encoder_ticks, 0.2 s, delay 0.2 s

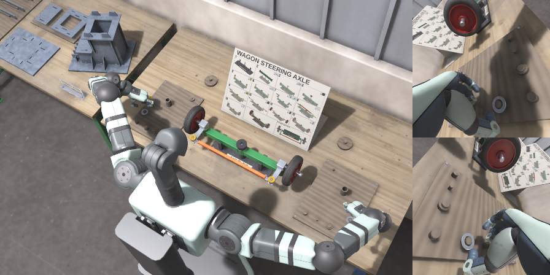R joints 154 73 2 80 42 -50 -137, 409 -492 37, 0 -1 -100, 50 86 0, 27, tips 13 12 90, 13 66 91, 5 37 63, -9 34 56. L joints 127 43 -43 70 -70 -42 -67, 414 491 45, -1 1 -100, -49 87 2, 26, tips 13 -13 90, 13 -66 92, 5 -37 63, -8 -34 56. Torso joints 706. Base. Camera -306 -552 1743, 37 36 -86, 55 -83 -11
3804,2880,2072,2955,2529,1485,491,27,13,12,90,13,66,91,5,37,63,-9,34,56,3497,2541,1556,2848,1249,1572,1285,26,13,-13,90,13,-66,92,5,-37,63,-8,-34,56,706,0,0,2048

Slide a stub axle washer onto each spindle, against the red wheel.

3696,2893,2113,2937,2445,1481,511,27,13,12,91,13,66,91,5,37,63,-9,33,55,3415,2586,1622,2814,1258,1590,1258,26,14,-12,90,13,-66,91,5,-36,62,-8,-33,55,706,0,0,2048
